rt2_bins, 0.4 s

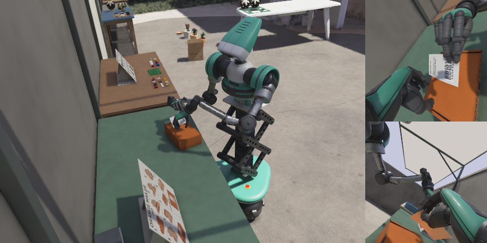R 413 -160 175, 25 85 -47, 14 45 88, 0, tips 15 41 124, 23 53 125, 6 52 125, -10 43 56, -22 42 51. L 492 -80 146, 0 1 -100, -58 81 0, 33, tips 15 -23 124, 21 -71 126, 4 -71 125, -12 -72 122, -27 -74 109. Base. Camera 1372 1162 1122, -49 -69 -53, -78 62 -8

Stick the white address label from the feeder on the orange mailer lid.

0 128 131 126 128 128 128 254 128 128 128 128 128 128 128 128 128 128 128 128 128 128 128 128 128 128 128 128 128 167 128 128 128 128 128 128 128 128 128 128 128 128 128 128 128 128 128 128
